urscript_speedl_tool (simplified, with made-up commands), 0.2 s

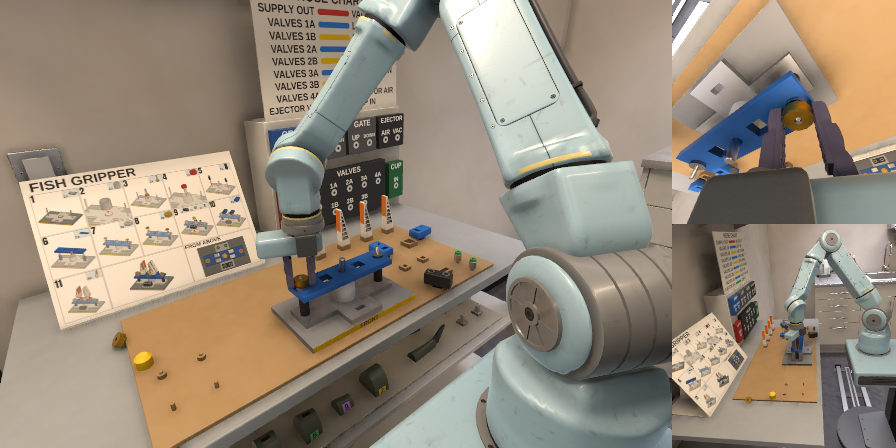R -66 307 528, 0 100 -1, -98 0 -19, 25. Base. Camera 410, -2 37 93, 100 6 0

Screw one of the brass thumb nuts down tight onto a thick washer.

speedl(in_tool([0.022, 0.007, 0.000, -0.01, 0.02, 2.05]), a=5)
rq_move(197)
set_base([0.000, 0.000, 0.00])
